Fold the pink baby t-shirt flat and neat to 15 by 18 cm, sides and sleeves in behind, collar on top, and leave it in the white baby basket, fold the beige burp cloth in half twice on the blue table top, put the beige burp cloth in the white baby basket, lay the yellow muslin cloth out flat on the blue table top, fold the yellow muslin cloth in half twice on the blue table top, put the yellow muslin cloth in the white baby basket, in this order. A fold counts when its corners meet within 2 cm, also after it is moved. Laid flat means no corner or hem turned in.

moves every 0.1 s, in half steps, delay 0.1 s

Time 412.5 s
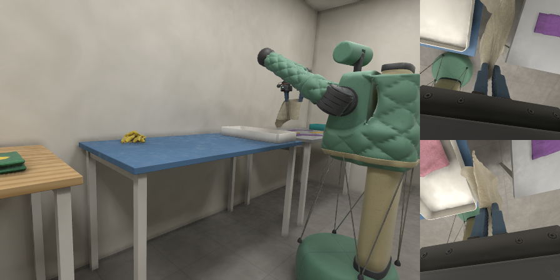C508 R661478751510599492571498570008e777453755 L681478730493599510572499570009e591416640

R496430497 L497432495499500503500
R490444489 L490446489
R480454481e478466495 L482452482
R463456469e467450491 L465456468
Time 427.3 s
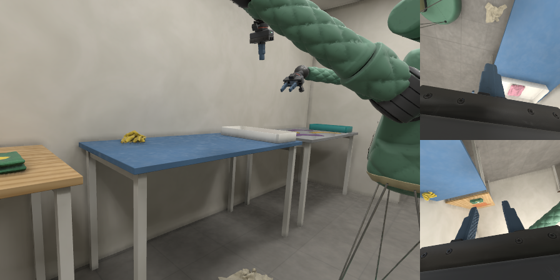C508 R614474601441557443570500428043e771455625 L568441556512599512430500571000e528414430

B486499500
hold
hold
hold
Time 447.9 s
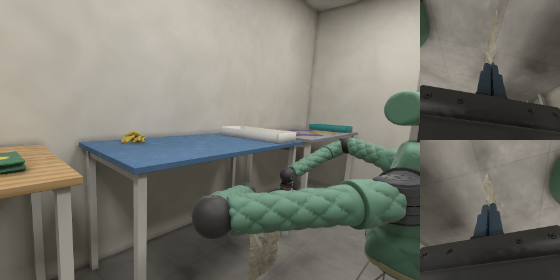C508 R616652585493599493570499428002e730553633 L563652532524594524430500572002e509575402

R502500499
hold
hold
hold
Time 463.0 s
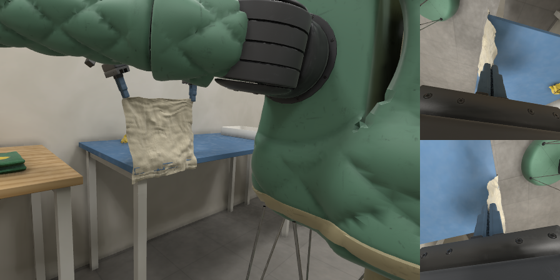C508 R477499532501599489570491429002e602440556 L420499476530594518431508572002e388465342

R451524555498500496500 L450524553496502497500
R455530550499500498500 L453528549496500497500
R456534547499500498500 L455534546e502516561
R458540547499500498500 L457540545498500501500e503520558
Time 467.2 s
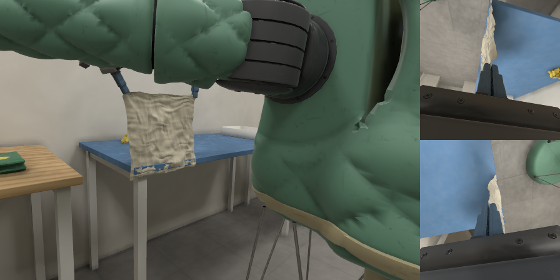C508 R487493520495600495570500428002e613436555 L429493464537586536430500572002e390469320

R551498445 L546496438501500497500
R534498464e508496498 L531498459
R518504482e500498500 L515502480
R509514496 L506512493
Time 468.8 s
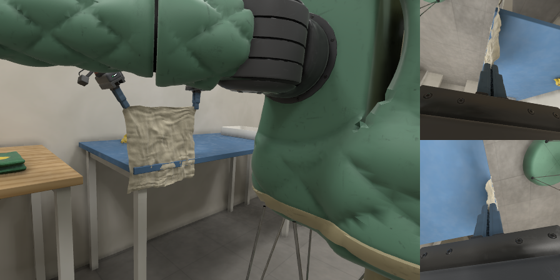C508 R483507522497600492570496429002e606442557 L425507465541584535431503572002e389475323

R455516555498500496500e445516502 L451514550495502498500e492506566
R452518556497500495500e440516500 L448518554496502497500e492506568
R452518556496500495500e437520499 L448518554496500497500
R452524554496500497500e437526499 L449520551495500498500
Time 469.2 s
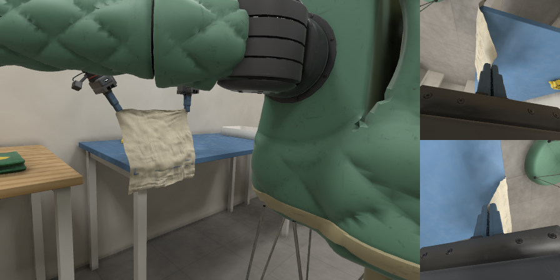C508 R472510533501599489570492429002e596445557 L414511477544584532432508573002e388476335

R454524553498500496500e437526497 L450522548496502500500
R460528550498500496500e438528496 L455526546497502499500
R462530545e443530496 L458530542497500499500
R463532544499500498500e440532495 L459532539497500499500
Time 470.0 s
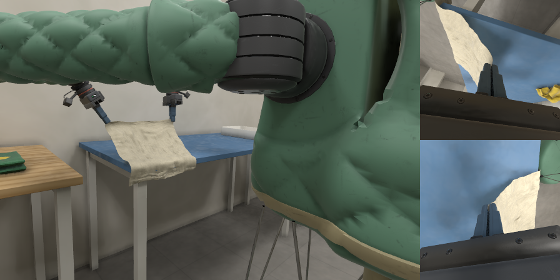C508 R453525553505599485570486430002e576455555 L395526497548583528434513574002e388483356

R477532531503500501500 L474530528500500504500
R489520519 L483516515
R499504507503500501500
hold
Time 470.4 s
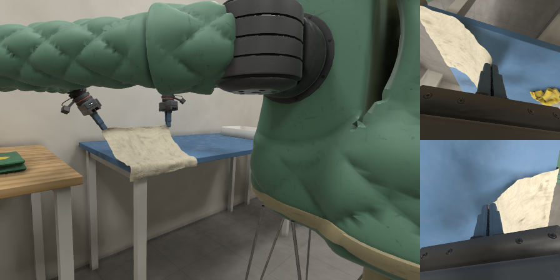C508 R448531558504599486570487430002e572458555 L390531502547584528433512574002e389484361

hold
R493512512503500501500 L489512510501498502500
R483528524 L479526521
R483528526503500501500e460524490 L479526521501500502500
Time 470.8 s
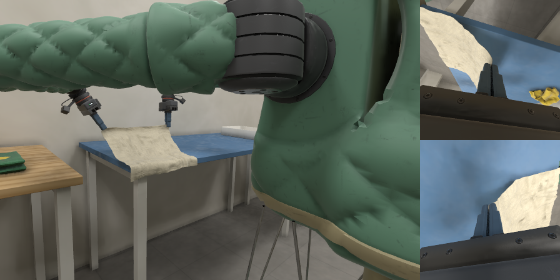C508 R446533559503599487570488430002e570460554 L389533503546584529433511573002e389486363

R491516518 L485514514502500504500
R499504507 L495504503
R504496500503500501500
L501494497
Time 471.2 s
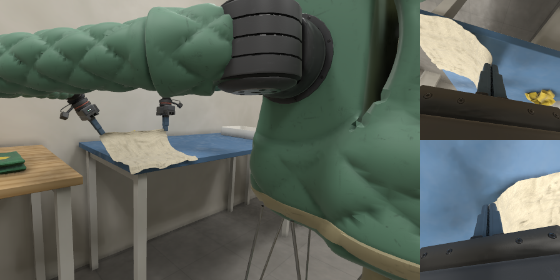C508 R444537562503599487570489430002e568460554 L386537506545584530433510573002e389487364

hold
R504500503
hold
hold
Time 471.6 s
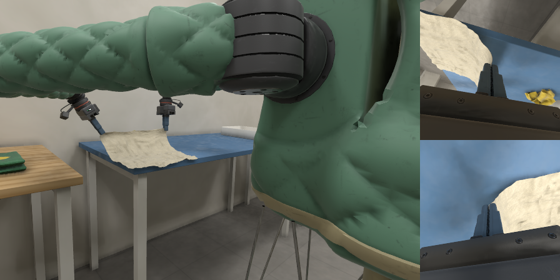C508 R444537562502599488570490429002e568461554 L386537506545584530433510573002e389487365

hold
R512492492504502505500 L507492488503498505500
R518490482511502510500 L517488479508496512500
R528486471518500516500 L527484469515492517500
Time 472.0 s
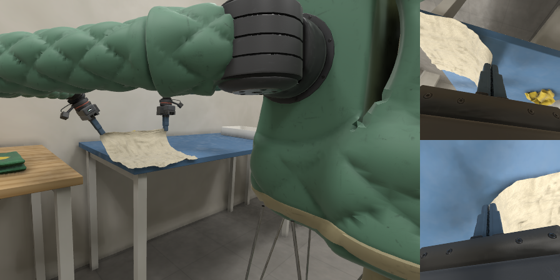C508 R445536561500599490570493429002e572459555 L387537505543584532432507573002e389487360

R537482460523500520500e552482511 L534482459519490522500
R541484456525502524500e561480511 L538484455523492525500
R541488456523502525500e555486509 L539488457521492525500
R538496460518500520500e545494507 L539492461518492520500
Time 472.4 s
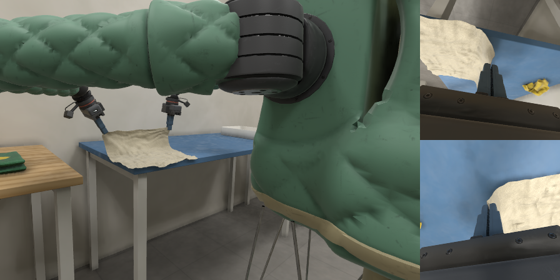C508 R453533551482598509568519429002e587453557 L395534495524584548428482567002e387485342

R539502461519500517500 L539498461518492518500
R539502461519502517500 L538500460516492519500
R538502460518502518500 L540502459516494519500e504496452
R539504461517500516500 L541502461516494519500e504498458
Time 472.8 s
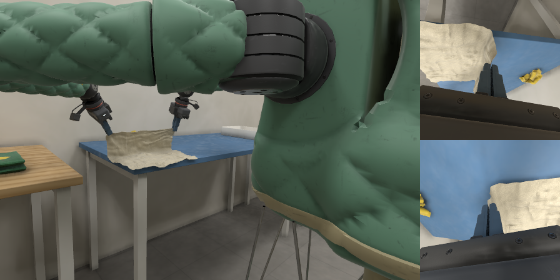C508 R459534544471593521564536432002e598452559 L402534488511580559428466560002e388484328

R541506461517500516500 L541504461513494518500e505512460
R539508461514500515500 L539508461511494515500e506518466
R539514461512500512500 L537514462510494513500e506514471
R539522461511500510500 L539520461510496513500
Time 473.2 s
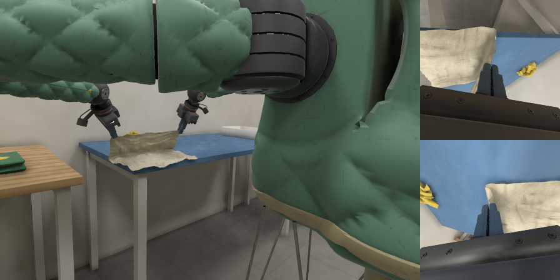C508 R468536535460586532559551437002e605453560 L411536480499575567430452553002e390486318

R539524461511502510500 L539522461508496512500
R539528461510502511500 L539526461508496512500
R537528462509500509500e507528506 L537528462507496510500
R537532460508500507500e500528504 L540532463505496511500
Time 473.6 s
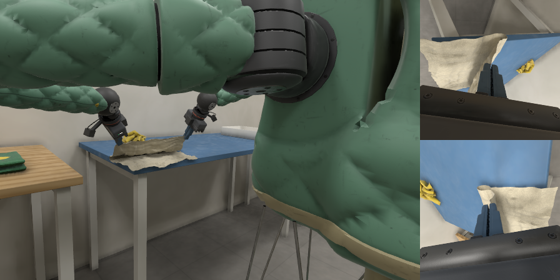C508 R476542527454580539554560441002e608459561 L419542471490569571433442547002e392491310

R537536462508500507500e500534504 L540534463505496511500
R536538465508500507500e497538504 L536536465504496509500
R532534469505500506500 L533534471503496507500
R526530475504500503500 L526530476
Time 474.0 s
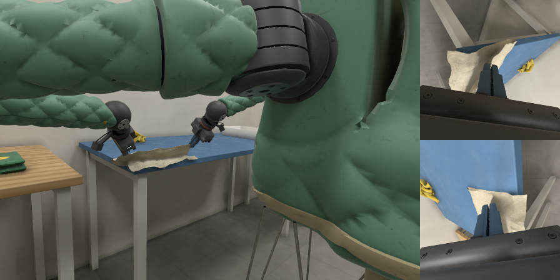C508 R483550519449575543551566445002e609466561 L427550463484566573436436543002e394497306

R520526482 L520526482502500504500
R516520483501500502500 L517520485
R513518485 L515518486
R511512490501500502500 L511510490e500504504
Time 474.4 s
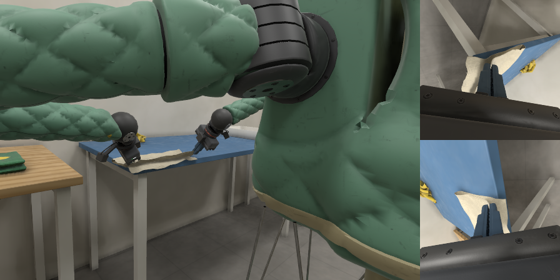C508 R487556514448573544550568446002e609471562 L431556460482565574438434542002e395500303

R508508494 L508506494e499502507
L505502497e499504507
Le499504507
hold
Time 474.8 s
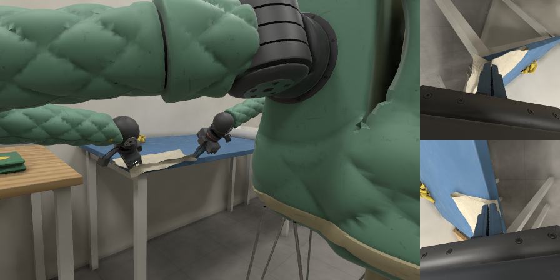C508 R488558513448573544550568446002e609472562 L432558459482565574437434542002e395500303

hold
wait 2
L504498500
hold
hold
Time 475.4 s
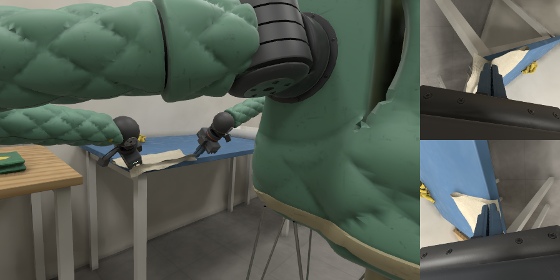C508 R488558513448573544550568446002e609472562 L432558459482565574437434542002e395500303

hold
R504498500501500502510 L504496498501500502510
R507498501 L504494498
R505496502500500500500 L502494499
R501494502500500500504 L500494500500498500511
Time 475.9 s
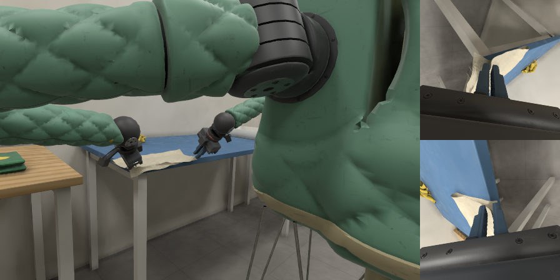C508 R489558514448573544549568446012e610472562 L432558458482564574438434542012e395500303

R499494503 L499494503
R499494503500500500504 L499494503500500500504
R501494502 L499494503
R502492499 L500492500
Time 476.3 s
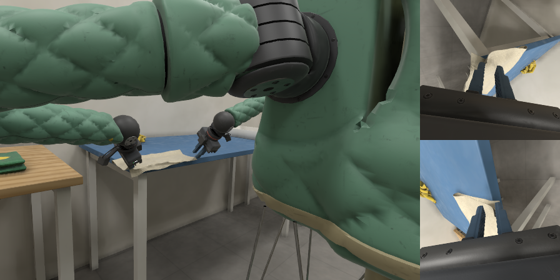C508 R488557514448573544550568446020e610471562 L431557459481565574437434542020e395500303

R508488494 L503488492
R516482488 L506482480
R523474483e509486500 L510476471
R525468482e508480498 L511472468
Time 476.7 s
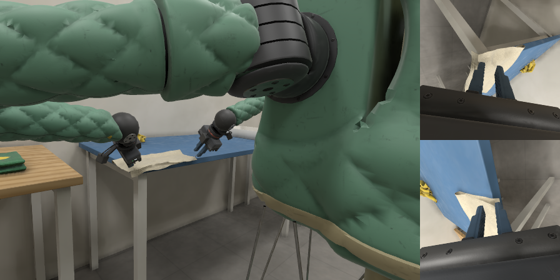C508 R491553512448573544549568446020e611469562 L432554455481565574438434542020e396498299

R519466484499496494500 L510470469499506507500
R515468489498490487500 L508472474496514515500
R512468492498486481500 L508474479494520520500
R508472494499482479500 L507480486494522525500
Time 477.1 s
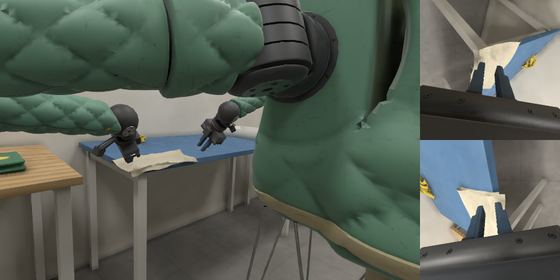C508 R494547509451578540559563449020e613462561 L434548449482565574448430549020e398494293

R497472499500480476500 L505484491492522526500e496480502
R487476502499478474504 L503488496491524524504
R471476500499476474500 L500490500492524520500
R458478500501476473507 L500492500492522515507
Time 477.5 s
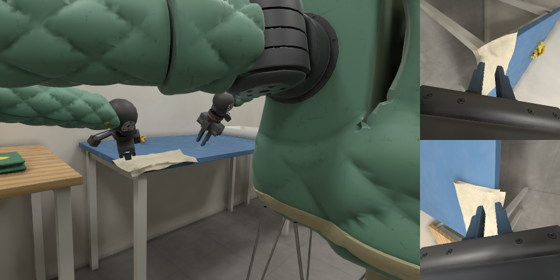C508 R491542509461586532577550461024e609451559 L434546448483566574471425560024e398490292

R445480502501478471500e421450487 L502492499491524513500
R439482502500478471504e411452480 L501494502492524511503
R438484501501476473500 L499494503494522510500
R436484500501476475503 L503494501493522508504
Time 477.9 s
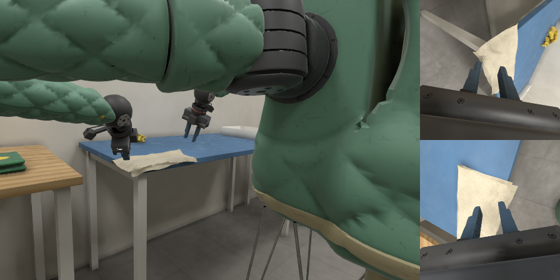C508 R475538509477594527593529478034e591440555 L433545448491569572491428569035e398487292

R435484498501478475500 L503492501493524508500
R434484496499478474504 L501494502493524508503
R433486494499476474500 L501494502492522506500
R434490492499476474500 L501496502494522505500
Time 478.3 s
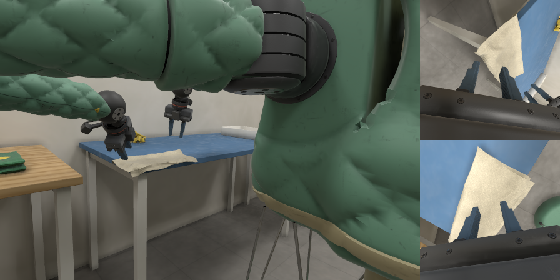C508 R460535509492597523600509496038e573437549 L433544449500573568507432573038e397484292

R434490487499476474500e401504465 L499494503494522507500
R439492485497476475500e405508463 L499496503496522506500e493486514
R443492478497476475500e407514462 L502496504496522506500
R447496472497476475503e405520459 L502496504496522506503
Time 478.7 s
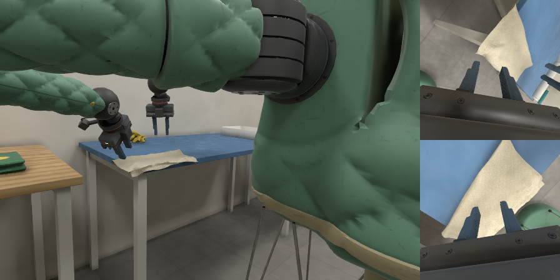C508 R446534504508597521598489514038e553437542 L432544449508575565523435572038e397481293

R449502467496476473500e403526455 L498500505494522507500
R451508461496478473500e402534452 L497502508496522506500
R449514458496478473500e401536445 L499502512496520506500
R448518456496478473500e400540439 L499504512498520505500
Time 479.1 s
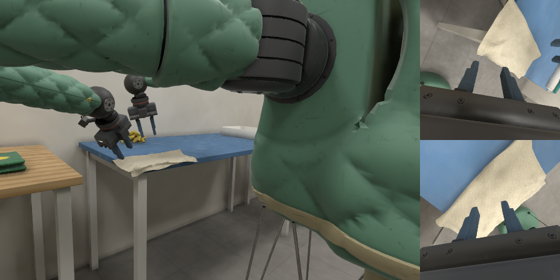C508 R434537496525595521590469531041e534441531 L431545451515578561537438569041e396479297

R450522455496478473500e400548435 L500506513498520505500
R450524455496478473500e402554429 L498508514498518505500
R450528455494480474500e404560424 L498508514498518505500
R446530452494480474500e404564415 L499510516498520505500
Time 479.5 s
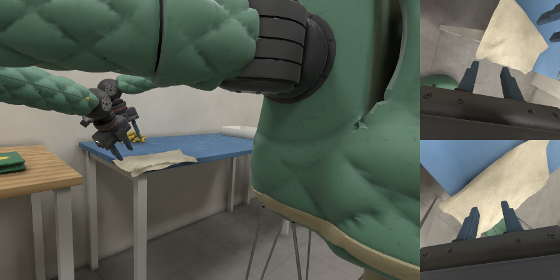C508 R423542487539589522577455545041e514450517 L430547454520579558548440565041e394479301

R448532452493480472500e405572408 L500510518500520504500
R453530456494482474500e416570407 L499510516499516503500
R464522466496488482500 L501506511499512503500
R478512477498492487500 L502502508499508503500
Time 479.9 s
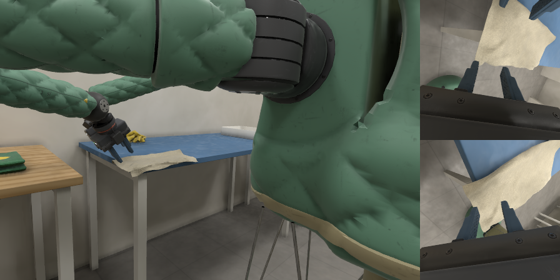C508 R412549478553581524561444556041e499461501 L429550457525580555557442558041e392479306

R493504490
R501500497
hold
hold
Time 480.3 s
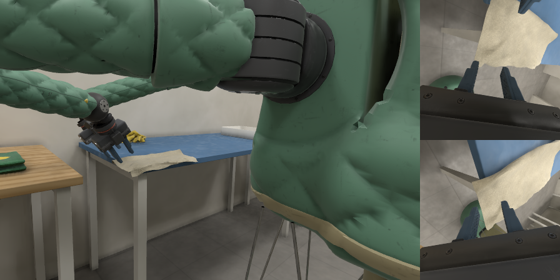C508 R411550476555580525559442557041e496463498 L429550458525580554558443557041e392479307

R512494507497500504500 L502498499
R525490519496500506500
R541484534494500512500e534488548
R552484544492500515500e552484566
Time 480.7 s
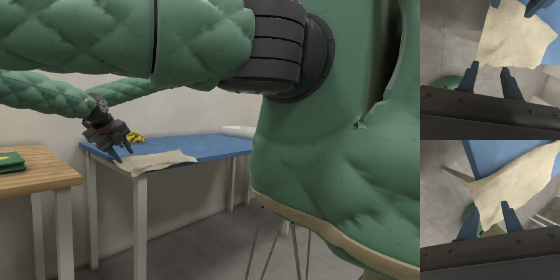C508 R417549481550584522562448559041e502460506 L429550458525580554558443557041e392479307

R560484551491502518500e565482575
R563486552491502518500e569490576
R565492549489500519500e576492575
R569498547489500519500
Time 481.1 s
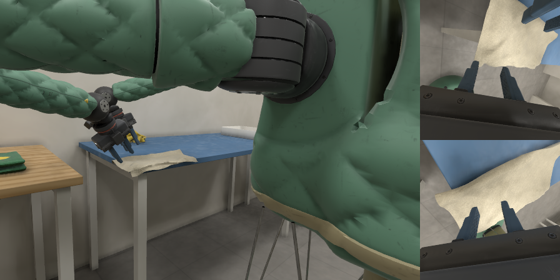C508 R429547491539591516568460562041e520454524 L429550458525580554558443558041e392480307

R573500547490500520500
R580504546491500522500e601508576
R581506545489498523500e604508570
R582506543489498523500e609514566
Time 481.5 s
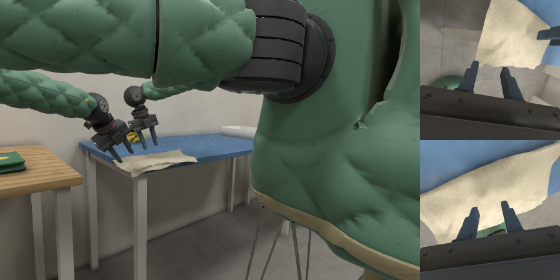C508 R445548502523597509573477565041e544453542 L429550458525580554558443558041e392480307

R582510541491498522500e610516558
R582510541491498522500e612522553
R580512537492498520500e608528546
R576516535493498517500e599530537
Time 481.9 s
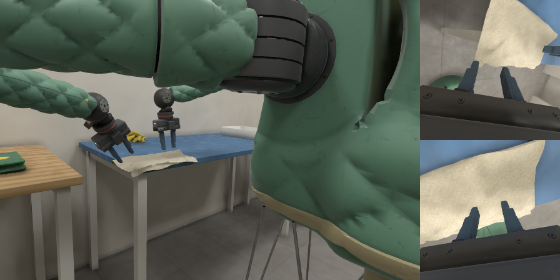C508 R463551511506600503574493567041e571455554 L429550458525580554558443558041e392479307

R560518524494500512500e574526525
R543516515497500508500e544518512
R530520512e523516507
R523524507e509520505
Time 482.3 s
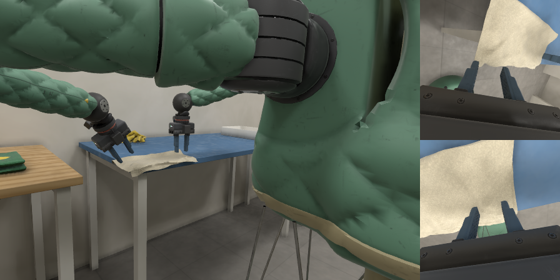C508 R473556515500600500574500567041e584458558 L429550458525580554558443558041e392480306

R518524505e499522503
R512520503e494518501
R507514501e489520501
R504508498e489516501
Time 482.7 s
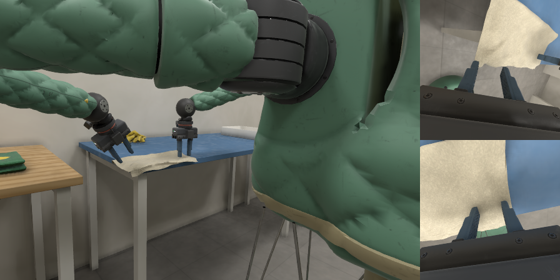C508 R475561516500600500574500567041e586461559 L429550458525580554558443557041e392480307

R505504496
R508500494500500500497
R510500493500500500509
R508498494
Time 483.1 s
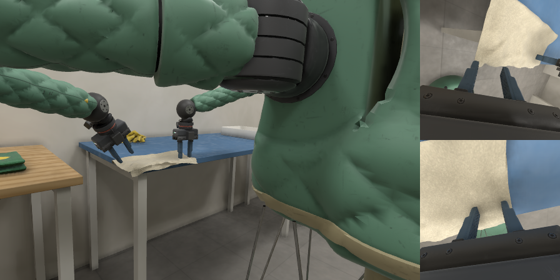C508 R476561514500600500574500567038e586461559 L429550458525580554558443558041e392479307

R506488495
R501478502
R482466522
R462464540e475494494
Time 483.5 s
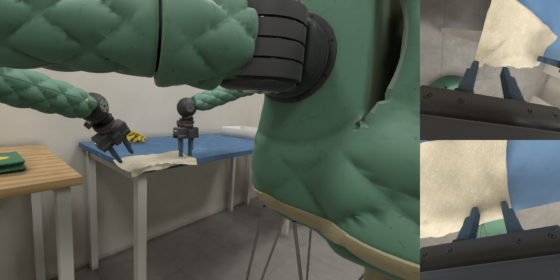C508 R473556517500600500574500567040e586460559 L429550458525580554558443558041e392479307

R448478554e461502492
R444494560e456512492
R465500539
R489498514
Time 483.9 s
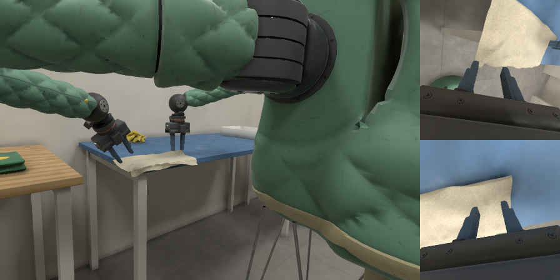C508 R464555527500600500574500567040e581460557 L429551458526580554558443558041e392480307

hold
hold
R504498498
hold
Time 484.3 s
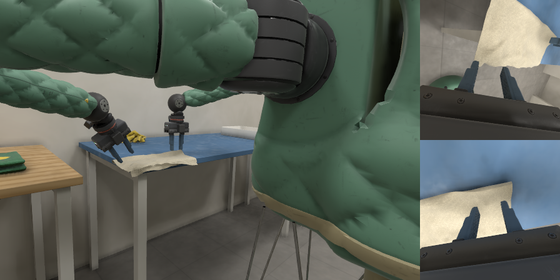C508 R464555527500600500574500567040e581460557 L429550458525580554558443557041e392480307

hold
R502498499
hold
hold
R499512503
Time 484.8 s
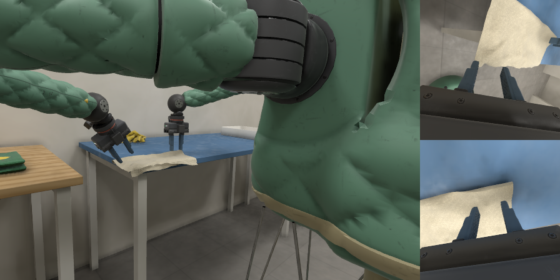C508 R464555527500600500574500567040e581460557 L429550458525580554558443558041e392480307

R498524505
R498524505
R498514505
R496504506
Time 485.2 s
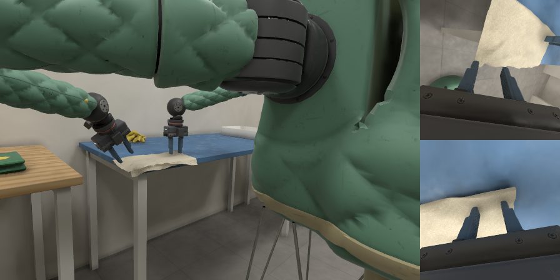C508 R463560528500600500574500567040e579463557 L429550458525580554558443558041e392480307

R496500506
R494498507
R494498507
R496496506
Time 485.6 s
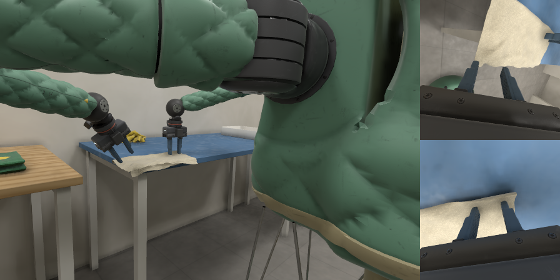C508 R461560529500600500574500567040e578464557 L429550458525580554558443558041e392480307

R498496505
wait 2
R502498499
hold
R502496499
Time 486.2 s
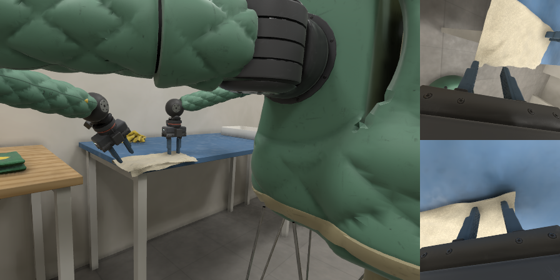C508 R460560530500600500574500567040e578464557 L429550458525580554558443558041e392480307

R503488501e488500497
R503480501e489490496
R500472500e489492496
R500466500
